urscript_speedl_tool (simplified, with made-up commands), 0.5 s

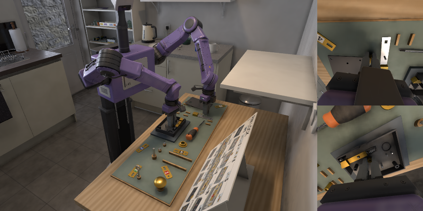R 52 637 907, 0 100 0, -72 0 -70, 12. L 265 653 1043, 0 100 0, -67 0 -74, 9. Base. Camera 679, -1 50 87, 100 3 0

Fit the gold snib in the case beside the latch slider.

right: speedl(in_tool([0.000, 0.000, -0.020, 0.00, 0.00, 0.00]), a=5)
right: rq_move(181)
left: speedl(in_tool([0.000, 0.000, 0.000, 0.00, 0.00, 0.00]), a=5)
left: rq_move(255)
set_base([0.000, 0.000, 0.000])
